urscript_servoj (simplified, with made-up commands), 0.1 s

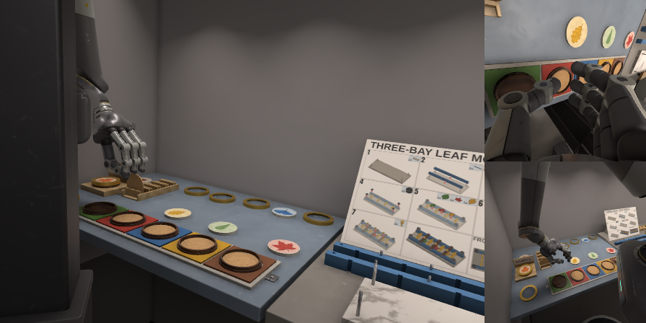R joints 1 44 -5 115 -46 59 140, 418 -156 131, -42 -40 -81, -58 -57 58, 14, tips 0 -19 176, 30 17 178, 0 18 178, -30 17 178. Torso joints 920. Base. Camera -583 -176 358, 94 -30 -19, -29 -95 7
servoj([0.0219, 0.7624, -0.0811, 2.0078, -0.8070, 1.0221, 2.4487])
rq_move(232)
set_thumb([0.000, -0.019, 0.176])
set_index([0.030, 0.017, 0.178])
set_middle([0.000, 0.018, 0.178])
set_ring([-0.030, 0.017, 0.178])
set_torso([0.920])
set_base([0.000, 0.000, 0.0000])

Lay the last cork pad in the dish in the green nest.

servoj([0.0399, 0.6916, -0.0628, 2.0910, -0.8872, 0.8096, 2.3694])
set_thumb([0.000, -0.020, 0.176])
set_ring([-0.030, 0.018, 0.178])
set_base([0.000, 0.000, 0.0002])
